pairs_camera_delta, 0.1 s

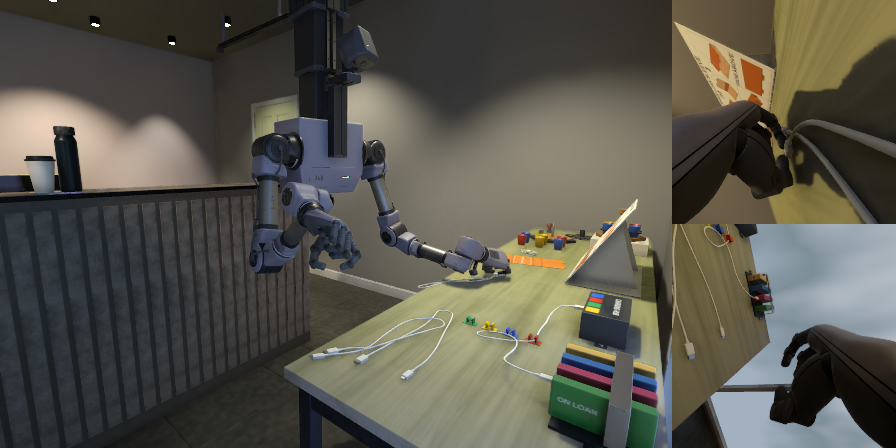R -9 94 704, -10 83 -54, 93 -12 -36, 16, tips 15 25 108, 23 68 109, 5 44 74, -11 40 66, -27 38 59. L 633 193 1347, 30 54 78, -95 9 30, 0, tips 14 -35 107, 22 -57 109, 5 -44 69, -11 -40 61, -27 -38 56. Base. Camera 1239, 0 -99 -16

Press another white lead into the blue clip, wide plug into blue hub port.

R: position x=-1 y=+0 z=+0 grip=-1 thumb thumb_x=+0 thumb_y=+0 thumb_z=+0 index index_x=+0 index_y=+0 index_z=+0 middle middle_x=+0 middle_y=-1 middle_z=+0 ring ring_x=+0 ring_y=+0 ring_z=+0 little little_x=+0 little_y=+0 little_z=+0 | L: position x=-1 y=+2 z=+1 rotation rx=+0.2 ry=+0.0 rz=+0.3 grip=-1 thumb thumb_x=+4 thumb_y=-16 thumb_z=-7 index index_x=-1 index_y=+18 index_z=-11 middle middle_x=+0 middle_y=+0 middle_z=-2 ring ring_x=+0 ring_y=+0 ring_z=-2 little little_x=+0 little_y=+0 little_z=-1 | base forward=+0 left=+0 turn_left=+0.0
